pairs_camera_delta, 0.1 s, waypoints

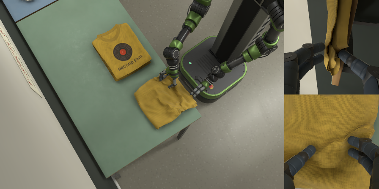R 155 -79 1998, -30 53 79, -67 -71 21, 56, tips 0 -37 146, 12 36 147, -12 36 146. L 327 8 1997, -72 57 -39, -14 42 90, 24, tips 0 21 145, 12 -20 147, -12 -21 146. Base. Camera 2715, -1 -29 -96

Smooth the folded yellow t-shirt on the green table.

R: position x=+0 y=-1 z=+1 rotation rx=-0.8 ry=+0.2 rz=+0.0 grip=+1 thumb thumb_x=+0 thumb_y=+0 thumb_z=+0 index index_x=+0 index_y=+0 index_z=+0 middle middle_x=+0 middle_y=+1 middle_z=+1 | L: position x=+0 y=+0 z=+1 rotation rx=+0.4 ry=+0.7 rz=-0.1 grip=-14 thumb thumb_x=+0 thumb_y=-7 thumb_z=+0 index index_x=+0 index_y=+8 index_z=+0 middle middle_x=+0 middle_y=+6 middle_z=+0 | base forward=+0 left=+0 turn_left=+0.0
